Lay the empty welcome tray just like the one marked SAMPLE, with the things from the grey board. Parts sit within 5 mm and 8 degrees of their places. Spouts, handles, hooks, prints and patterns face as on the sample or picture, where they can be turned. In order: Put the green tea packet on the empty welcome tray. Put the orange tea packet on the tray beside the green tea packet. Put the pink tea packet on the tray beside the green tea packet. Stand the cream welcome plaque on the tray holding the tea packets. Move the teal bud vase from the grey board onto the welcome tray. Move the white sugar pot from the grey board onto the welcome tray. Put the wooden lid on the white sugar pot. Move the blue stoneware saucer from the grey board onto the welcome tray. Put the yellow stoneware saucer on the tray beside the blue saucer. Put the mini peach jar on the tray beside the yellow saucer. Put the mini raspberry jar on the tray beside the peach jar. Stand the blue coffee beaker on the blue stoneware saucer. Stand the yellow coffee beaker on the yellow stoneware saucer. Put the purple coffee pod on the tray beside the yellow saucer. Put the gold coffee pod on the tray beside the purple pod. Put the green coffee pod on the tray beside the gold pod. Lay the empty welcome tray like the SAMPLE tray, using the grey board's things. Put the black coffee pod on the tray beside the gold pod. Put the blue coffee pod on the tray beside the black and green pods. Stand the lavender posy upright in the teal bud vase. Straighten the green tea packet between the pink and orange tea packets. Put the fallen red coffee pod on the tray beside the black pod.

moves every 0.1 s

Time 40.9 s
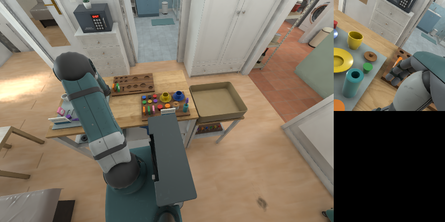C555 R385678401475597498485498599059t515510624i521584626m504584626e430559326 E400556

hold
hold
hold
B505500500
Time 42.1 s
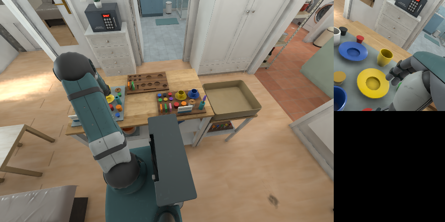C555 R384678401475597498485498599059t515510624i521584626m504584626e434559327 E400556

B572500500
B572500500
B570500500
B568500500
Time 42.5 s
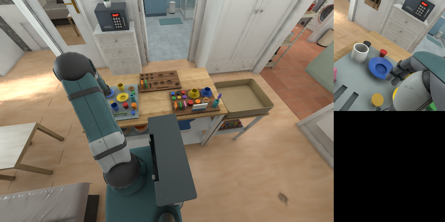C555 R384678401475597498485498599059t515510624i521584626m504584626e434559327 E400556

B562500500
B555500500
B548500500
B539500500
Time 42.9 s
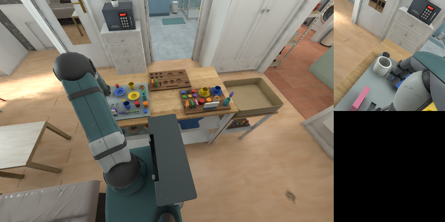C555 R385678402475597498485498599059t515510624i521584626m504584626e431559326 E400556

B529500500
B518500500
hold
hold
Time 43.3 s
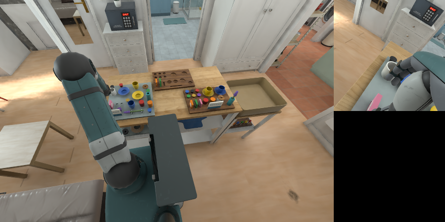C555 R385678402475597498485498599059t515510624i521584626m504584626e431559326 E400556

hold
hold
hold
hold
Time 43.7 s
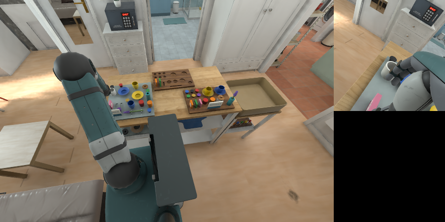C555 R384678401475597498485498599059t515510624i521584626m504584626e430559326 E400556

hold
R500507500
R499515501
R499522502
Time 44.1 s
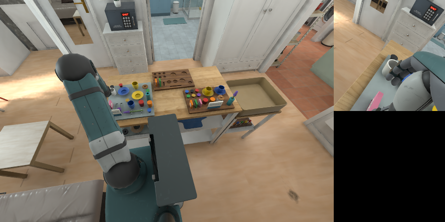C555 R384682402475597498485498599059t515510624i521584626m504584626e430561328 E400556

R499525502500501501500
R500525501
R500523501
R500520501
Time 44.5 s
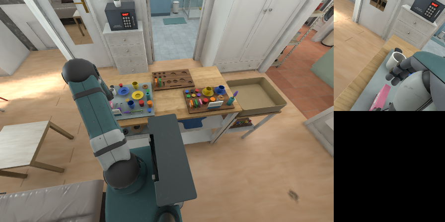C555 R384691402474597498486498599059t515510624i521584626m504584626e427567332 E400556

R500516500
R500509500
hold
hold
Rt500505500i500496500m500495500
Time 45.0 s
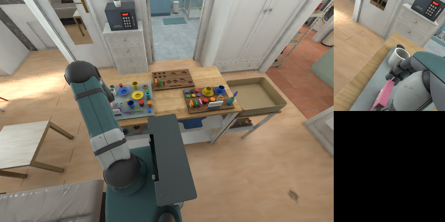C555 R384695402474597498485498599059t515510624i521584626m504584626e426571334 E400556

hold
Rt500505500m500495500
Rt500504500i500495500m500495500
Rt500499500i500494500m500498500
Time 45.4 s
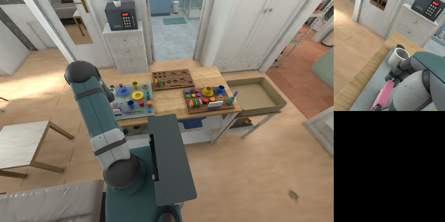C555 R384695402474597498485498599051t515514624i521580626m504579626e426570334 E400556

Rm500500499
Rt500503499i500499499m500499499
Rt500504500
hold
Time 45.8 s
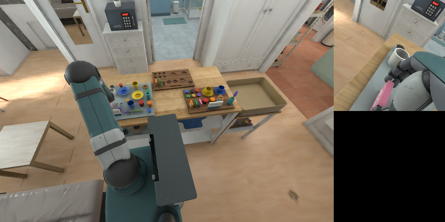C555 R384695402474597498485498599049t515514624i521578625m504578625e426570334 E400556

hold
R500493500
R500485501
R498474506
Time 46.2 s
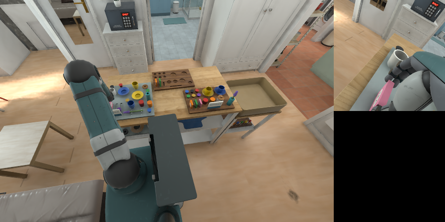C555 R384692402474597498486498599049t515514624i521578625m504578625e427569333 E400556

R494468513
R488470526
R483477538
R480484545500500499500
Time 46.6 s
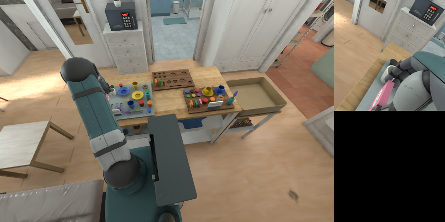C555 R380681412474597498486498599049t515514624i521578625m504578625e428567332 E400556

R479488548
R479490548501500500500
R479490548
R480490546501499500500
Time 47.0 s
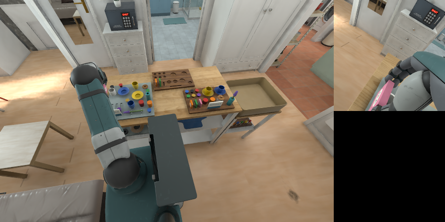C555 R371676432475597498485498599049t515514624i521578625m504578625e425579338 E400556

R482491541
R487493531501500500500
R491496521
R496497510
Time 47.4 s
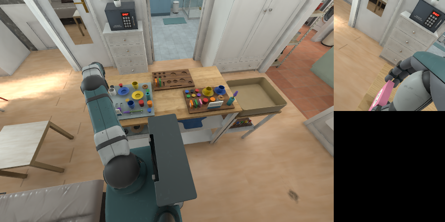C555 R365673445476597498485498599049t515514624i521578625m504578625e423594343 E400556

R498499503
hold
R500500500501500500500
hold
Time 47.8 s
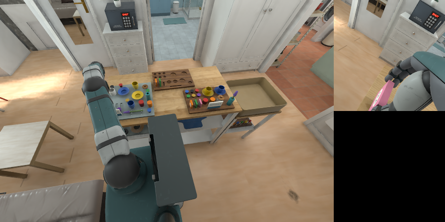C555 R365673446475597499485497599049t515514624i521578625m504578625e423595343 E400556

hold
hold
B496500500
B488500500
B478500500
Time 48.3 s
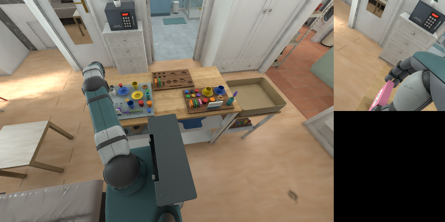C555 R365673446476597499485497599049t515514624i521578625m504578625e424595344 E400556

B469500500
B461500500
B453500501
B446500501
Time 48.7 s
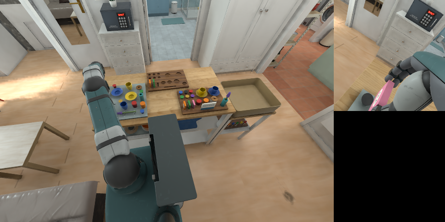C555 R365673446475597499485497599049t515514624i521578625m504578625e423595344 E400556

B440500501
B435500500
B431500501
B427500501
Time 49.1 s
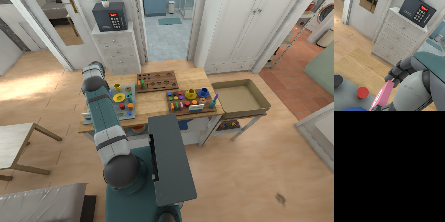C555 R365673446475597499485497599049t515514624i521578625m504578625e423595344 E400556

B425500501
B425500500
B426500500
B427500501
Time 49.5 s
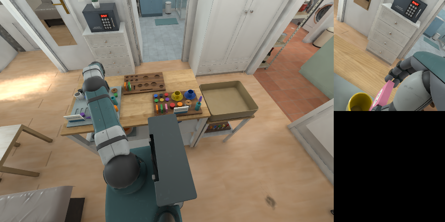C555 R365673446475597499485497599049t515514624i521578625m504578625e423595343 E400556

B430500501
B434500501
B438500500
B444500501
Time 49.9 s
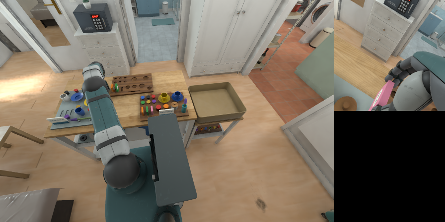C555 R365673446475597499485497599049t515514624i521578625m504578625e422595343 E400556

B450500501
B458500501
B467500500
B476500500
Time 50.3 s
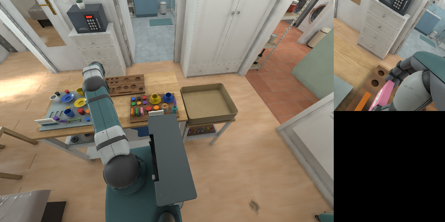C555 R365673446475597499485497599049t515514624i521578625m504578625e422595343 E400556

B485500500
B493500500
hold
hold
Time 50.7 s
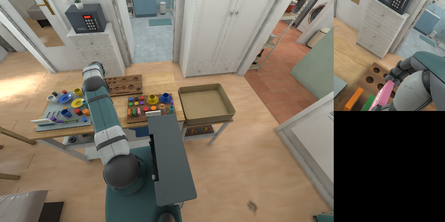C555 R365673446475597499485497599049t515514624i521578625m504578625e423595343 E400556

hold
hold
R500493500
R500488500
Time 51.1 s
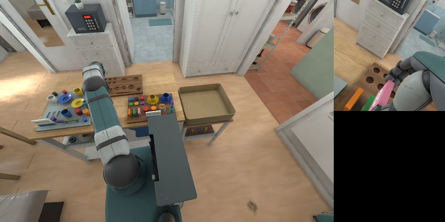C555 R365672446475597499485497599049t515514624i521578625m504578625e423595343 E400556

R503489500
R508498501499500499500
R511513502499500498500
R513527503499500498500
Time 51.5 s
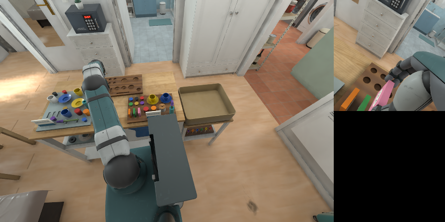C555 R367671446477597499485498599049t515514624i521578625m504578625e424594344 E400556

R511539502499500498500
R508541502
R504535501
R502523500
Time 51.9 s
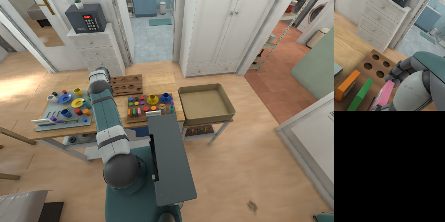C555 R371687447479598497485499599049t515514624i521578625m504578625e424603346 E400556

R500511500
hold
R500500500
hold
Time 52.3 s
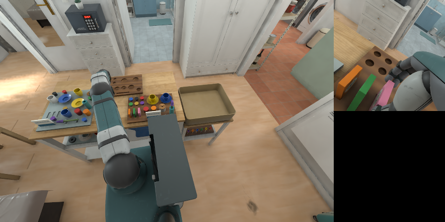C555 R371690447478598498485499599049t515514624i521578625m504578625e424605346 E400556

hold
hold
R501501500
R501502500
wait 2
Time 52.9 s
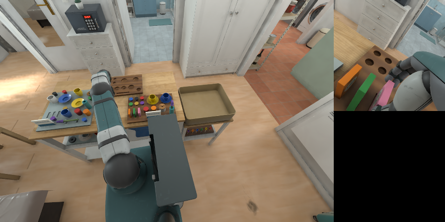C555 R371690447478598498485499599049t515514624i521578625m504578625e424606346 E400556

hold
R500508500
R499514500
R499513500
hold
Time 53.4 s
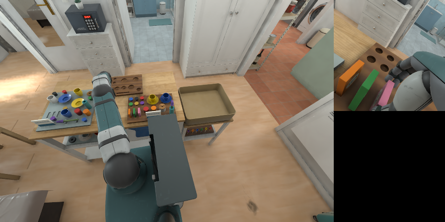C555 R371694447478598498485499599049t515514624i521578625m504578625e424609346 E400556

hold
hold
hold
R501501500502500501500
R501501499503500501500
